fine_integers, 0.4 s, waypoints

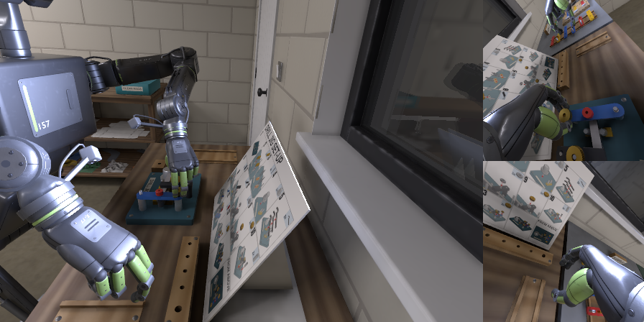R 504 -341 122, -1 0 -100, 100 0 -1, 50, tips 15 14 124, 24 79 125, 6 79 125, -10 41 66, -21 39 59. L 445 -8 87, -1 1 -100, -60 80 1, 22, tips 15 -29 124, 24 -65 125, 6 -66 125, -10 -42 56, -22 -42 51. Base. Camera 730 -585 478, -17 89 -43, 98 21 6
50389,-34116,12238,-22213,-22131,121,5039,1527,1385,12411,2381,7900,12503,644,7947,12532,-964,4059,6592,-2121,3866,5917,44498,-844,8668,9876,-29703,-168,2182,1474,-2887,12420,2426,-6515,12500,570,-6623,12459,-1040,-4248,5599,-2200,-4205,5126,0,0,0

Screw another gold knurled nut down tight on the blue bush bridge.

50358,-34103,12271,-22218,-22138,121,5040,1528,1338,12427,2378,7906,12500,640,7978,12527,-968,4040,6535,-2069,3883,5852,44511,-1001,8669,1890,-31301,-193,687,1617,-4405,12002,2312,-5829,12314,586,-6082,12271,-1075,-4281,5555,-2134,-4118,5204,-13,-16,1
